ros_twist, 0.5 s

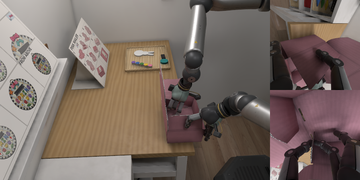R 554 -86 37, 30 -21 -93, 20 97 -16, 0, tips 0 -13 142, 23 59 147, 0 1 142, -23 21 147. L 509 127 103, 69 -21 -69, 72 10 68, 90, tips 0 11 143, 23 -97 134, 0 -97 134, -23 -95 134. Base. Camera 700 901 890, 2 -80 -60, -100 1 -6

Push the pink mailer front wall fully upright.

right_twist: {linear: {x: -0.002, y: -0.001, z: 0.000}, angular: {x: 0.02, y: -0.01, z: -0.01}}
right_gripper: {position: 0.000}
right_thumb: {thumb_x: 0.000, thumb_y: 0.000, thumb_z: 0.000}
right_index: {index_x: 0.000, index_y: 0.000, index_z: 0.000}
right_middle: {middle_x: 0.000, middle_y: 0.000, middle_z: 0.000}
right_ring: {ring_x: 0.000, ring_y: 0.000, ring_z: 0.000}
left_twist: {linear: {x: 0.009, y: -0.053, z: -0.031}, angular: {x: 0.13, y: 0.11, z: -0.01}}
left_gripper: {position: 0.088}
left_thumb: {thumb_x: 0.000, thumb_y: 0.000, thumb_z: 0.000}
left_index: {index_x: 0.000, index_y: 0.000, index_z: 0.000}
left_middle: {middle_x: 0.000, middle_y: 0.003, middle_z: 0.002}
left_ring: {ring_x: 0.000, ring_y: -0.015, ring_z: -0.009}
cmd_vel: {linear: {x: 0.000, y: 0.000}, angular: {z: 0.000}}
